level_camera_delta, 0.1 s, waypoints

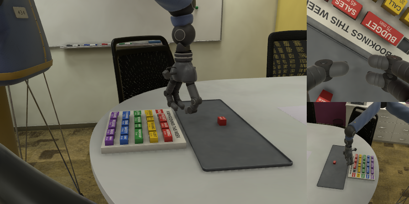R 96 300 861, 0 100 0, -54 0 84, 27, tips 0 -25 159, 15 24 160, -15 24 160. Base. Camera 359, -1 29 96, 100 3 0

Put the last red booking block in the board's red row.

R531500500500555499501t500500500i500500500m500500500 B500500500
